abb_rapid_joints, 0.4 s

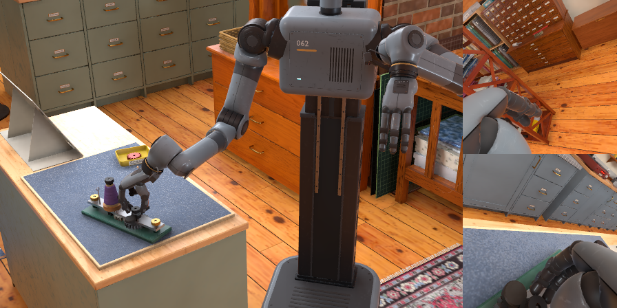R joints 3 14 10 92 -23 -90 78, 475 -503 83, 0 0 -100, 2 -100 0, 25, tips 16 25 124, 25 67 125, 6 67 124, -13 40 59. L joints 41 64 -18 130 57 -98 54, 555 215 430, 0 1 -100, -100 1 0, 96, tips 17 13 122, 29 -106 123, 6 -107 125, -18 -107 121. Torso joints 723. Base. Camera 1976 252 1094, -85 -26 -45, -27 96 -3
T_ROB_R: MoveAbsJ [3.2,13.6,10.0,92.5,-23.1,-89.9,78.1], vmax, fine, tool0;
T_ROB_R: g_MoveTo 25.4;
T_ROB_R: Set_thumb [15.6,25.2,123.7];
T_ROB_R: Set_index [25.3,66.9,124.8];
T_ROB_R: Set_middle [5.6,67.3,124.1];
T_ROB_R: Set_ring [-13.3,40.0,58.8];
T_ROB_L: MoveAbsJ [40.9,64.3,-18.5,130.2,57.5,-97.6,54.0], vmax, fine, tool0;
T_ROB_L: g_MoveTo 96.0;
T_ROB_L: Set_thumb [16.9,12.7,122.0];
T_ROB_L: Set_index [29.1,-106.0,123.5];
T_ROB_L: Set_middle [5.6,-106.9,124.6];
T_ROB_L: Set_ring [-18.0,-107.0,121.0];
Set_torso [723.0];
Set_base [0.0,0.0,0.0];

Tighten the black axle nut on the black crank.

T_ROB_R: MoveAbsJ [-11.6,25.5,8.3,105.1,3.7,-66.2,41.3], vmax, fine, tool0;
T_ROB_R: g_MoveTo 5.9;
T_ROB_R: Set_thumb [17.5,36.2,121.2];
T_ROB_R: Set_index [25.3,61.7,123.3];
T_ROB_R: Set_middle [5.6,63.8,123.0];
T_ROB_R: Set_ring [-13.2,40.7,63.8];
T_ROB_L: MoveAbsJ [41.0,64.2,-18.5,130.1,57.5,-97.6,53.9], vmax, fine, tool0;
